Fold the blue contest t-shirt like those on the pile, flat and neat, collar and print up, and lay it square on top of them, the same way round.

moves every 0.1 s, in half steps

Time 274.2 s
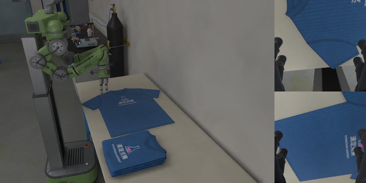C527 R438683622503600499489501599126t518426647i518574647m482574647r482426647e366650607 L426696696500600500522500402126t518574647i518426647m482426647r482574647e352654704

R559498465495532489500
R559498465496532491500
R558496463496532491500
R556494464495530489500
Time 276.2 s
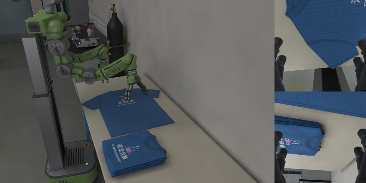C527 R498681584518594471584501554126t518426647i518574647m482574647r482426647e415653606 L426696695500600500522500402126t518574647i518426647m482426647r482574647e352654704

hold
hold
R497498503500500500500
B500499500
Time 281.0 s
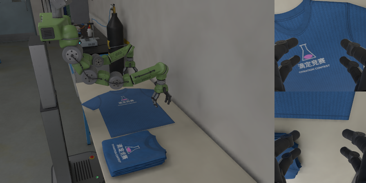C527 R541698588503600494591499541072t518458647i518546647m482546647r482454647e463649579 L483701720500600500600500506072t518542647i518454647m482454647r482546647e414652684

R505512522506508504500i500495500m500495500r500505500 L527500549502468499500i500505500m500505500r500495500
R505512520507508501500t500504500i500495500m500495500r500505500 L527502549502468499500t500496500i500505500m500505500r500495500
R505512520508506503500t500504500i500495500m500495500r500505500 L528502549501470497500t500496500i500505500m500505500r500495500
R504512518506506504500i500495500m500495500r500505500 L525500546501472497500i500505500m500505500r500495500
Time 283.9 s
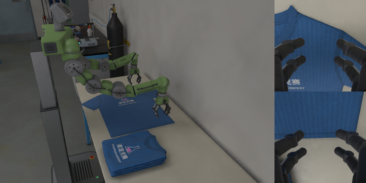C527 R542724594500600500594500535054t518465646i518535647m482535647r482465647e466667580 L491725733500600500594500535055t518535646i518465647m482465647r482535647e424665694

R497540499e503540501 L498540501e505538502
R497532499e504538500 L497532499e505538502
R497518499e504526500 L497518499e504528500
hold
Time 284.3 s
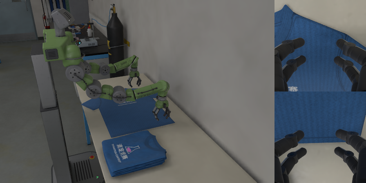C527 R543731594500600500594500535054t518465646i518535647m482535647r482465647e466676580 L491731734500600500594500535055t518535646i518465647m482465647r482535647e424674694

hold
hold
hold
hold
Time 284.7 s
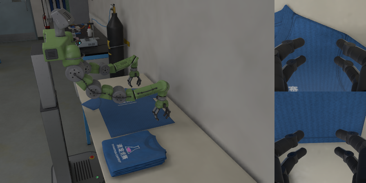C527 R542730594500600500594500535054t518465646i518535647m482535647r482465647e466676580 L491731734500600500594500535055t518535646i518465647m482465647r482535647e424674694

R497512499 L497512499
R497526497 L495526498
R496532495502500499500 L495530498
R496532495 L495530498
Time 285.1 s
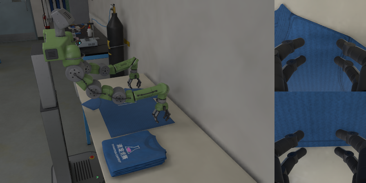C527 R542736594500600500594500535054t518465646i518535647m482535647r482465647e466678580 L490736734500600500594500535055t518535646i518465647m482465647r482535647e424675694

R497530497 L495530498
R495528498 L496528500
R497516497 L497516499
R497504499
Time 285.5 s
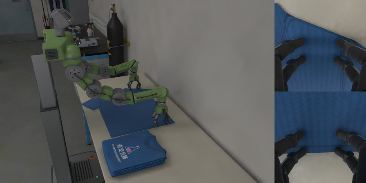C527 R542741593500600500594500535054t518465646i518535647m482535647r482465647e465679579 L490741734500600500594500535055t518535646i518465647m482465647r482535647e423677694

hold
hold
R497504499 L497504499
R497508499 L497508499
hold
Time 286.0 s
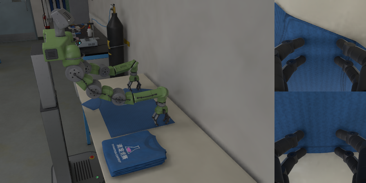C527 R542742593500600500594500535054t518465646i518535647m482535647r482465647e465679579 L490742734500600500594500535055t518535646i518465647m482465647r482535647e423677694

Rm500501500
Ri500501500
hold
R497504499r500499500
R497506499 L497506499
hold
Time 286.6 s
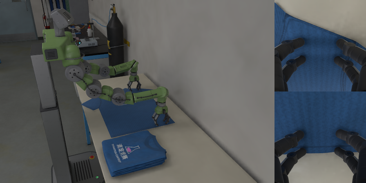C527 R542742593500600500594500535054t518465646i518535647m482535646r482464646e466679579 L490742734500600500594500535055t518535646i518465646m482465646r482535646e423677694

Rm500502500
R497508499
hold
Rm500502501r500500501 Lr500501500
Rt500502500i500498500m500498501r500502501 Lt500497500i500502500m500502500r500498500
R496506500t500505499i500493499m500494499r500507499 Lt500495499i500507499m500507499r500493499
Rt500514497i500480496m500481496r500520496 Lt500487497i500520496m500520496r500480496
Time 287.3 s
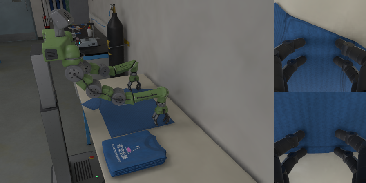C527 R542742593500600500594500535048t518467646i518531646m482532646r482467646e466679580 L490742734500600500594500535048t518532646i518468646m482468646r482532646e424677694

Rt500522494i500469490m500469490r500531490 Lt500479494i500530491m500530491r500470491
Rt500521494i500471490m500471490r500529490 Lt500481495i500527492m500527492r500473492
Rt500512498i500485496m500484496r500516496 Lt500489498i500514496m500514496r500486496
Rt500503501i500498502m500498502r500503502 Lt500497502i500502503m500503502r500497502
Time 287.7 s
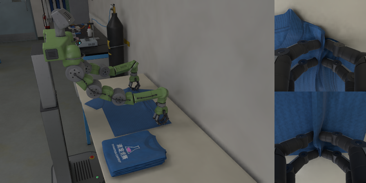C527 R542743594500600500594500535002t518488642i518506639m482509640r482490641e465680579 L490743734500600500594500535004t518513642i518493640m482490641r482510641e423677694

Rt500499503i500504504m500501503r500500503 Lt500501503i500496505m500500503r500500503
Ri500505504m500502503r500498503 Lt500502503i500495504m500499503r500502503
Rt500498502m500502502r500498502
Rt500496502i500506503m500505502r500495502 Lt500504501i500494501m500496501r500504501
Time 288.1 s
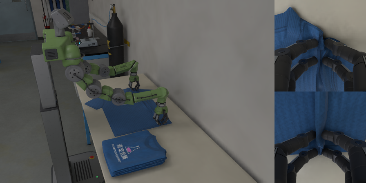C527 R542743593500600500594500535007t518487644i518510643m482511643r482489644e465680579 L490742734500600500594500535009t518514645i518489644m482488644r482512644e423677694

Rt500491503i500512503m500511503r500490503 Lt500508501i500489502m500490502r500510502
Rt500488503i500515503m500515503r500486503 Lt500511501i500486502m500486502r500514502
Rt500488502i500514502m500514502r500487502 Lt500510502i500487502m500487502r500513502
Rt500490501i500511501m500511501r500488501 Lt500508502i500489502m500488502r500511502
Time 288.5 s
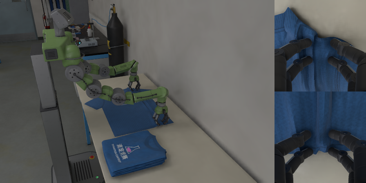C527 R542742593500600500594499535032t518476646i518524646m482524646r482477646e466679579 L490742734501600500594499535033t518525646i518476646m482477646r482524646e423677694

Rt500492501i500508501m500508501r500491501 Lt500506501i500492501m500491501r500508501
Ri500506500m500506501r500493501 Li500493501m500493501r500506501
Rt500501500i500500501m500500501r500500501 Lt500498500i500500501m500500501r500500501
Rt500506499i500492499m500493499r500507499 Lt500493499i500507499m500507499r500492499
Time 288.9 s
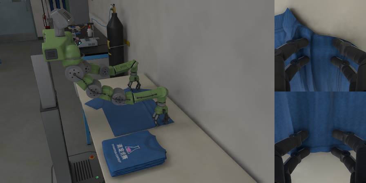C527 R542742593500600500594499535039t518473647i518528647m482528646r482472646e466679579 L490742734500600500594500535039t518528647i518473646m482473646r482528647e423677694

Rt500518494i500475492m500476492r500524492 Lt500481494i500524492m500524492r500476492
Rt500528488i500461481m500461482r500539482 Lt500472488i500538482m500538482r500462482
Rt500524490i500467484m500468485r500532485 Lt500478491i500530486m500530486r500470486
Rt500510498i500487496m500485495r500515495 Lt500492498i500511497m500513496r500487496
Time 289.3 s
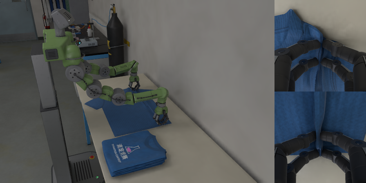C527 R542743594500600500594500535001t518490641i518507640m482509641r482491641e465680579 L490743734500600500594500535001t518510641i518493640m482491641r482509641e423677694

Rt500503501i500495500m500493499r500507499 Lt500497501i500504501m500507500r500494500
Rt500501501i500498501m500497500r500504500 Lt500499502i500501502m500503501r500497501
Rt500501501i500499501m500497501r500503501 Lt500500501i500500502m500502501r500498501
Rt500499501i500502501m500500501r500500501 Lt500502501i500497502m500499501r500501501
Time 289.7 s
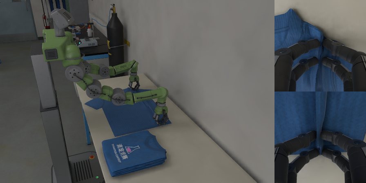C527 R542743593500600500594500535002t518489644i518508643m482509643r482490643e465680579 L490742734500600500594500535003t518511644i518492643m482490644r482510644e423677694

Rt500494502i500508503m500506502r500494502 L497502499t500506502i500492503m500494502r500506502
Rt500491503i500512504m500511503r500490503 Lt500509502i500488503m500490502r500510502
Rt500490503i500511503m500511503r500489503 Lt500508502i500489503m500490503r500510503
Rt500491502i500509502m500510502r500490502 Lt500507501i500490502m500491502r500509502
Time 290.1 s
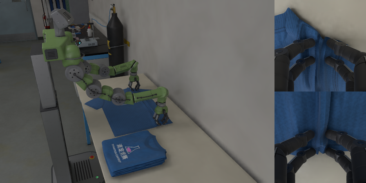C527 R542742593500600500594499535017t518483646i518517646m482517646r482483646e465679579 L490742734500600500594500535019t518518646i518484645m482483645r482517645e423677694

Rt500493502m500508502r500492502 Lt500505501i500492502m500493502r500507502
Rt500494501i500505501 Li500493502m500493502
Rt500501501i500499501m500500501r500500501 Lt500499500i500500501m500500501r500500501
Rt500505498i500493498m500493498r500506498 Lt500495498i500507498m500507498r500493498
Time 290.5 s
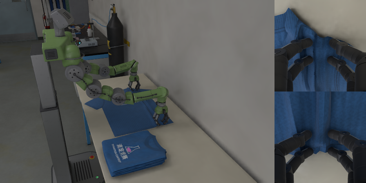C527 R542742593500600500594499535026t518479647i518521647m482521647r482479647e466679579 L490742734500600500594500535026t518522647i518479647m482480647r482521647e423677694

Rt500516494i500478492m500479492r500521492 Lt500483494i500523491m500523491r500477491
Rt500524488i500467483m500467483r500533483 Lt500475489i500535482m500535482r500465482
Rt500519491i500474486m500473486r500527486 Lt500478490i500530484m500530484r500470484
Rt500510497i500486494m500485494r500516494 Lt500487495i500518492m500521490r500479490
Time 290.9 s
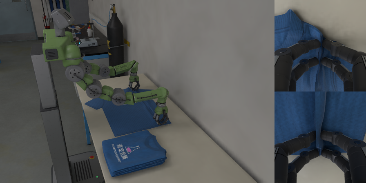C527 R542743594500600500594500535000t518491642i518507642m482508642r482491642e465680579 L490743734500600500594500535001t518510643i518493642m482491643r482509643e423677694

Rt500506499i500491497m500491497r500510497 Lt500493498i500511496m500513495r500487495
Rt500503500i500495499m500495499r500506499 Lt500496500i500506499m500508498r500492498
Rt500504499i500493498m500493498r500507498 Lt500495499i500507498m500509497r500490497
Rt500505499m500492498r500508498 Lm500510496
Rt500508497i500489495m500488495r500512495 Lt500491496i500512495m500514494r500486494
Rt500517491i500476486m500475486r500525486 Lt500482491i500524487m500527486r500474486
Rt500524486i500467478m500466478r500534477 Lt500475485i500533477m500536476r500464476
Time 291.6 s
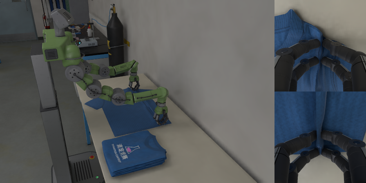C527 R542743593500600500594500535000t518491644i518508643m482508643r482492644e465680579 L490742734500600500594500535001t518510645i518493644m482492644r482509644e423677694

Rt500525485i500466477m500466477 Lt500474485i500534477
Lm500536475
Rr500534477 Li500534476r500464476
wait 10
Rr500534477
hold
R499500498 L497500499
R499492498 L497492499
R497482499 L497482499
